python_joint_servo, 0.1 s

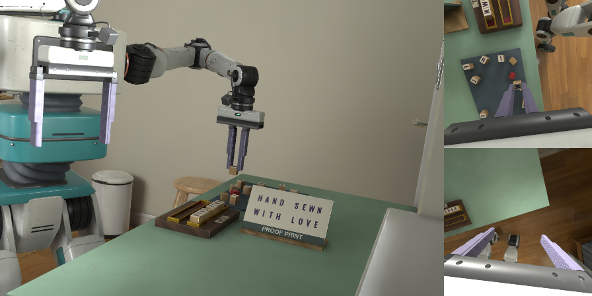R joints 110 37 -91 105 -71 96 -111, 417 -141 228, 0 0 -100, 0 -100 0, 128. L joints 69 113 -75 128 -87 82 -52, 247 475 96, 0 1 -100, -92 -39 0, 21. Torso joints 302. Base. Camera 1331 -632 418, -71 68 -17, 68 73 11
right.servo_j([1.928, 0.645, -1.591, 1.836, -1.243, 1.683, -1.935])
right.gripper.move(0.128)
left.servo_j([1.200, 1.970, -1.309, 2.226, -1.512, 1.425, -0.903])
left.gripper.move(0.021)
torso.move(0.302)
base.move(0.000, 0.000, 0.000)

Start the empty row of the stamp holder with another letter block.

right.servo_j([1.926, 0.646, -1.592, 1.837, -1.245, 1.681, -1.936])
left.servo_j([1.197, 1.805, -1.257, 2.302, -1.539, 1.472, -0.656])
left.gripper.move(0.000)
